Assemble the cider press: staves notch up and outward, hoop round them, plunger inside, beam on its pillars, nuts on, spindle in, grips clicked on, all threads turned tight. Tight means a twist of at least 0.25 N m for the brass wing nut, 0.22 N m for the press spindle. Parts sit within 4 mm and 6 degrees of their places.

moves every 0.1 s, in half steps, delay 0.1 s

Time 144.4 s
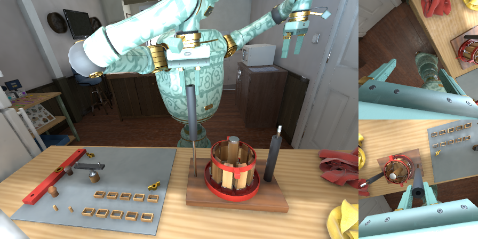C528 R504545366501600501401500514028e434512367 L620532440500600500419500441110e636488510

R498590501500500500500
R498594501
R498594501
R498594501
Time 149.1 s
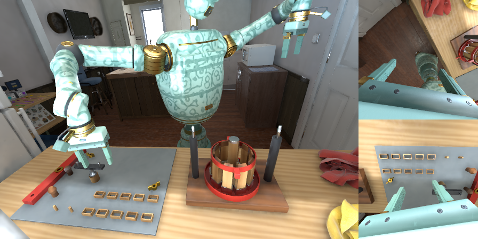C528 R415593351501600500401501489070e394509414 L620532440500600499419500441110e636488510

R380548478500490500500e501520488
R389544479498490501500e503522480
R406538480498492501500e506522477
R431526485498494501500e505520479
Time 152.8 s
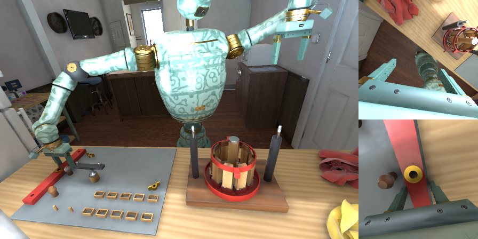C528 R344633400500600500401499515043e378526438 L598532409500600499404500472110e637488469

R500502500498500501490
R500498500498500501490
R500482500500500500490
R503458501
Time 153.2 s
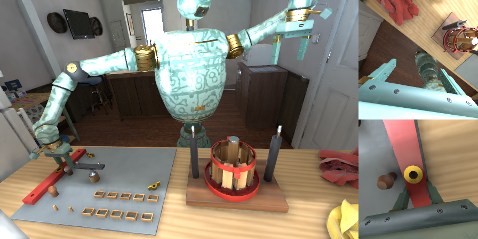C528 R344633400499600501401499515044e378526439 L598532409500600500404500472110e637488469

R512418498497498499500
R524384494496494500500
R549378490496488502500
R576394485496482502500
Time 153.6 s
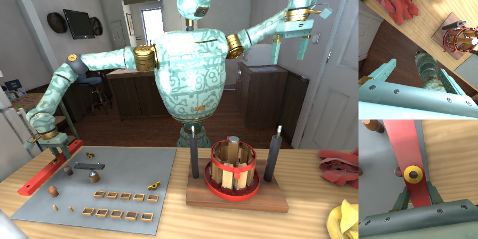C528 R348616400499600501401499511044e376519449 L598532409500600500404500472110e637488469

R599414477497476499500
R614430476497472499500
R623442475497470499500
R626450476499470498500
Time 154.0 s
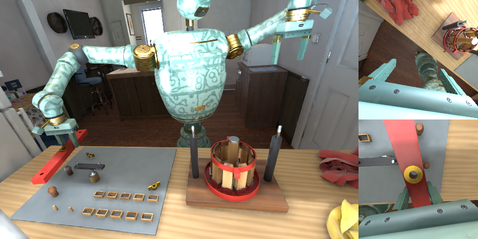C528 R373599394499600500400499490044e377509458 L598532409500600500404500472110e637488469

R625456475499470498500
R628458473498468496500e499510478
R629458474496468497500
R627458475497470499500
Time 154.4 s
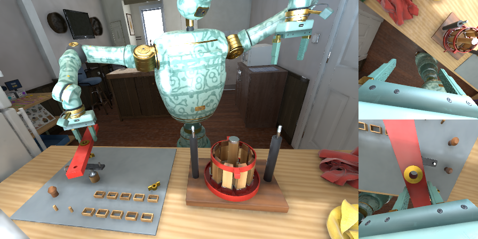C528 R399590389499600501405499468044e377510453 L598532409500600500404500472110e637488469

R626458476499470498500
R627456475498468496500
R625454475496468497500
R623454475496470497500
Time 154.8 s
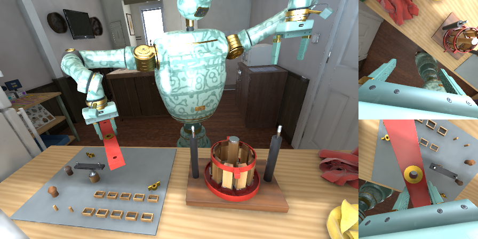C528 R422583385499600501413499450044e378514442 L598532409500600500404500472110e637488469

R623452475498470496500
R623450475498470496500e553552390
R623450475498470496500e566536390
R625452475496470497500e581520389
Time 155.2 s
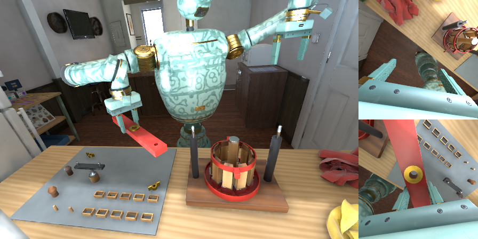C528 R448574379499600501427500432044e386527420 L598532409500600500404500472110e637488469

R626458476498470496500
R627464475498468496500
R627470475498468496500
R627476475498468496500
